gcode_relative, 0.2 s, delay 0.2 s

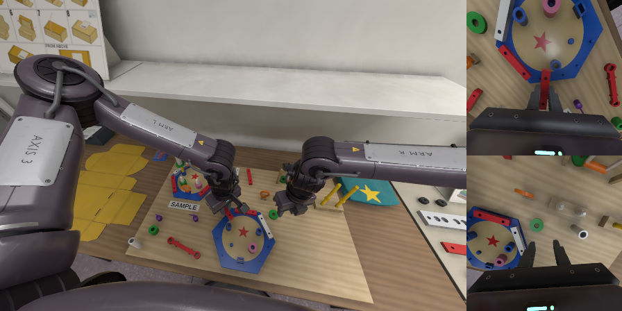R 391 -133 91, 1 1 -100, 38 -92 0, 36. L 377 82 67, 1 0 -100, -74 68 -1, 15. Base. Camera 134 12 621, 68 11 -73, 16 -99 0

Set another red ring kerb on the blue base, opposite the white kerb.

T1 G91 G1 X1.1 Y-2.8 Z1.0 A-0.1 B0.0 C-0.7 S35.7
T2 G91 G1 X-38.9 Y0.5 Z-4.9 A-0.1 B0.3 C-6.2 S0.0
